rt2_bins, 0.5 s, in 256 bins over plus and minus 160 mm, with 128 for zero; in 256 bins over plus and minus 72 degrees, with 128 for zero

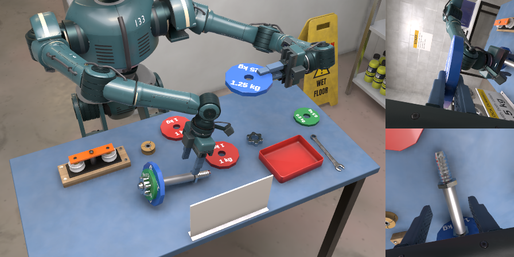R 484 70 90, 2 -27 -96, 100 2 1, 60. L 479 287 346, 0 -100 -2, -1 2 -100, 14. Base. Camera 1267 -283 1056, -66 30 -69, 42 91 0

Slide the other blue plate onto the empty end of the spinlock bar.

0 127 127 114 128 128 127 116 129 128 127 127 128 128 255 128 128 128
